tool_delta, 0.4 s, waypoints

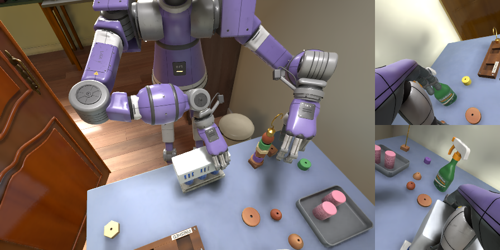R 97 572 349, 13 99 6, 37 0 -93, 63, tips 16 7 124, 21 85 125, 4 86 126, -13 86 122. L 255 438 290, -5 99 -13, 32 14 94, 63, tips 15 -8 124, 24 -85 125, 6 -85 125, -10 -40 66. Base. Camera 747, -2 76 65, 100 2 0

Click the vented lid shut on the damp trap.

R504486564500498500485t503550486i500469494m501484498r501494499 L495500498499499500501t500500500i500500500m500500500r500500499 B500500500
